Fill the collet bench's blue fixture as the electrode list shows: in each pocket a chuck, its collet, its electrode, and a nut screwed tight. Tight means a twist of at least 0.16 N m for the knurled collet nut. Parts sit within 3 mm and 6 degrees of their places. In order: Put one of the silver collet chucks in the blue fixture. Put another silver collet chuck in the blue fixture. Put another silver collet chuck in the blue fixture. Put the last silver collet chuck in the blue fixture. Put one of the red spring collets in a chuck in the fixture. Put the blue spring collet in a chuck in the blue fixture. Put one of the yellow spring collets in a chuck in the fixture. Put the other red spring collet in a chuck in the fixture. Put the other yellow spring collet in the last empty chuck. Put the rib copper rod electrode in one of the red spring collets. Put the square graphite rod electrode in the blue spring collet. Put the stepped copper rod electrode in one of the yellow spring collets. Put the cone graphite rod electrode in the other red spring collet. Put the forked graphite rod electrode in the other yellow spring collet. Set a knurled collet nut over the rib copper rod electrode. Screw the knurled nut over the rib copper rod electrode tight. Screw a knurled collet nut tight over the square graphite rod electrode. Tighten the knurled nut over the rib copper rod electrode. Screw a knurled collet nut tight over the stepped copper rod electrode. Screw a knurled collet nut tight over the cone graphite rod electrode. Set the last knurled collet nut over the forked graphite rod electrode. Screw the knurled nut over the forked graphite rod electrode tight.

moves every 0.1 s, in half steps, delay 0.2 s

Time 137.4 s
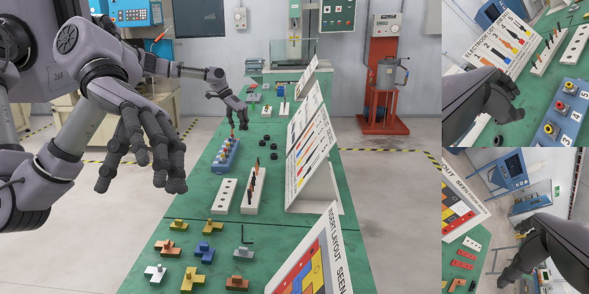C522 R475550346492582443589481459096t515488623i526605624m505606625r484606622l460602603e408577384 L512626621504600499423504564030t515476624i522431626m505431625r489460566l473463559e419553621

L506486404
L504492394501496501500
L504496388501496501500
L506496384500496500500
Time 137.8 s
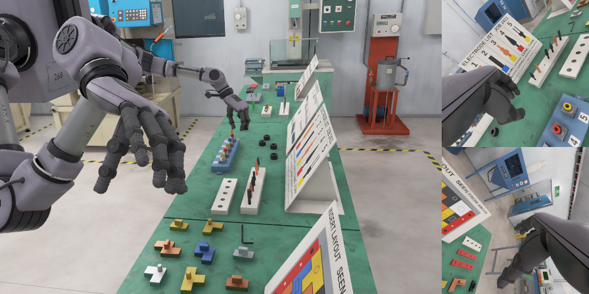C522 R475550346491582443589481459096t515488623i526605624m505606625r484606622l460602603e408577384 L513623604503600499422503562030t515476624i522431626m505431625r489460566l473463559e415556620

L507498385500496500500
L506500390500496500500
L506504390500496500500
L506506387
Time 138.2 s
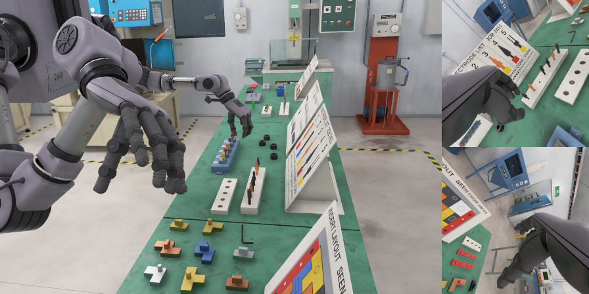C522 R475550346491582443589481459096t515488623i526605624m505606625r484606622l460602603e408577384 L514623579503600500420502559030t515476624i522431626m505431625r489460566l473463559e415575605

L506508387499498501500
L506510387500496503500
L506514387501496501500
L506516390501496501500
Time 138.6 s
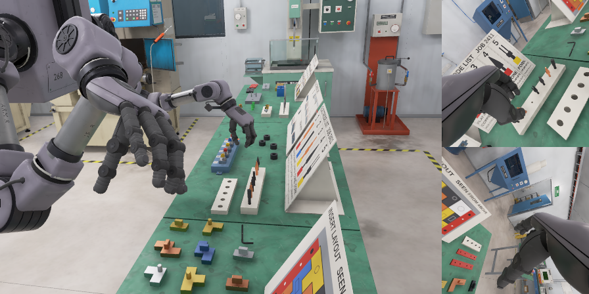C522 R475550346491582443589481459096t515488623i526605624m505606625r484606622l460602603e408577384 L515624555502600499418502557030t515476624i522431626m505431625r489460566l473463559e417593577

L506520390
L504524391500498500500
L503532401500496500500
L503536412501496501500
